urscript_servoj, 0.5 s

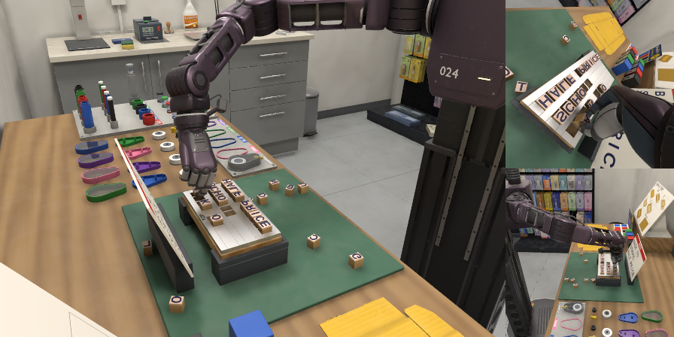R joints 89 56 -113 80 113 -49 -69, 517 -289 98, 8 -27 -96, 20 95 -25, 4, tips 13 28 104, 13 51 105, 6 38 53, -9 35 47, -18 35 43. Torso joints 743. Base. Camera 867 297 491, -57 -68 -46, -77 64 0
servoj([1.5532, 0.9778, -1.9765, 1.3995, 1.9774, -0.8570, -1.2027])
rq_move(242)
set_thumb([0.013, 0.028, 0.104])
set_index([0.013, 0.051, 0.105])
set_middle([0.006, 0.038, 0.053])
set_ring([-0.009, 0.035, 0.047])
set_little([-0.018, 0.035, 0.043])
set_torso([0.743])
set_base([0.000, 0.000, 0.0000])

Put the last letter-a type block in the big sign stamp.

servoj([1.4806, 1.0439, -1.9137, 1.4423, 2.0161, -0.7350, -1.2990])
rq_move(255)
set_thumb([0.014, 0.040, 0.100])
set_index([0.015, 0.039, 0.101])
set_ring([-0.009, 0.036, 0.046])
set_little([-0.018, 0.035, 0.042])
set_base([0.000, 0.000, 0.0001])
